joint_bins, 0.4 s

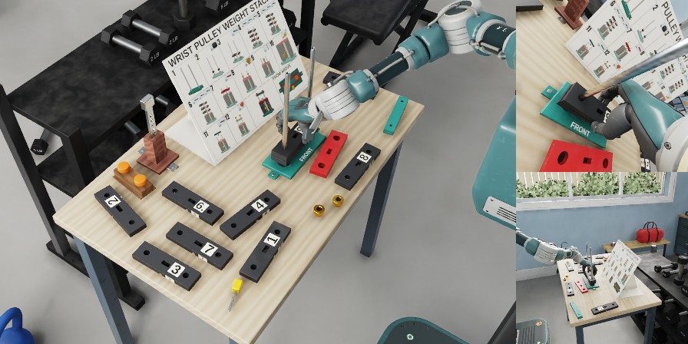R joints 64 41 -96 98 22 -64 75, 578 -139 65, 6 -17 -98, 100 2 6, 42, tips 15 19 124, 24 75 125, 7 75 125, -10 43 56, -22 41 51. Torso joints 727. Base. Camera 53 785 1108, 38 -55 -75, -82 -57 0

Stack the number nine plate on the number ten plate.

128 128 128 128 128 128 128 132 128 120 129 128 134 128 128 134 129 128 128 128 128 128 128 128 128 128 128
